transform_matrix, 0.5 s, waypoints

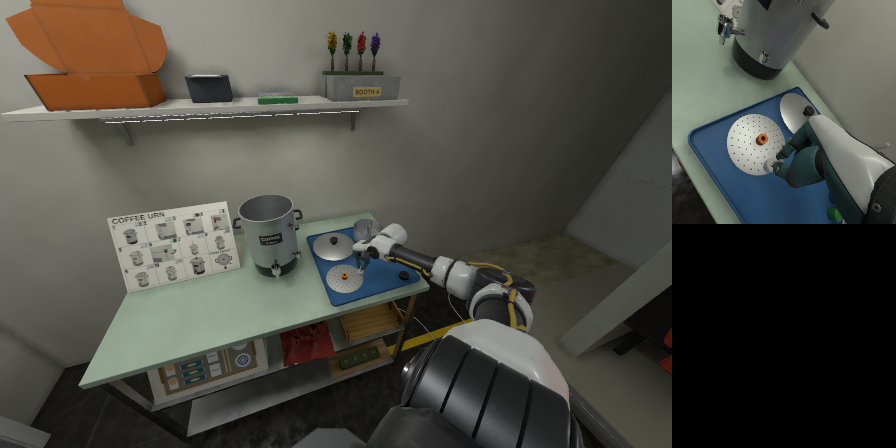R 415 -582 114, 0 0 -100, 100 -7 0, 0, tips 15 34 125, 17 51 125, 6 44 67, -10 41 60, -21 41 54. Base. Head -46 35. Camera 59 -70 747, 56 -59 -58, -72 -69 1
matrix: 0.072 0.997 0.001 0.415 0.997 -0.072 -0.001 -0.582 -0.001 0.001 -1.000 0.114; gripper: 0.000; thumb: 0.015 0.034 0.125; index: 0.017 0.051 0.125; middle: 0.006 0.044 0.067; ring: -0.010 0.041 0.060; little: -0.021 0.041 0.054
base: 0.000 0.000 0.000
head: -0.803 0.603

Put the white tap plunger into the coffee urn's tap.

matrix: 0.444 0.896 0.009 0.482 0.896 -0.444 -0.010 -0.505 -0.005 0.013 -1.000 0.154; thumb: 0.017 0.041 0.123; index: 0.017 0.051 0.124; middle: 0.006 0.044 0.068; ring: -0.011 0.041 0.061; little: -0.020 0.040 0.055
base: 0.000 -0.001 0.000
head: -0.802 0.604
